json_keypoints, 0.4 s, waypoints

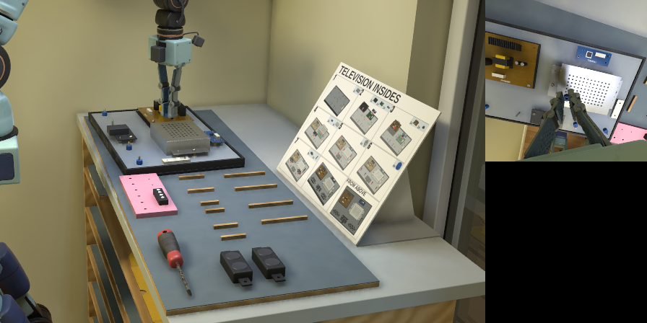R 479 206 113, 0 0 -100, 51 -86 0, 12. Base. Camera 57 -1533 644, 32 88 -35, 95 -32 4
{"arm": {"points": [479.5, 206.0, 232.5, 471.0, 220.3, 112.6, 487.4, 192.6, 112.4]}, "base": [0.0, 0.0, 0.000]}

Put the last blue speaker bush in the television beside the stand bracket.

{"arm": {"points": [380.8, 313.3, 225.3, 368.8, 322.5, 105.5, 389.9, 304.8, 105.2]}, "base": [0.0, 0.1, 0.000]}
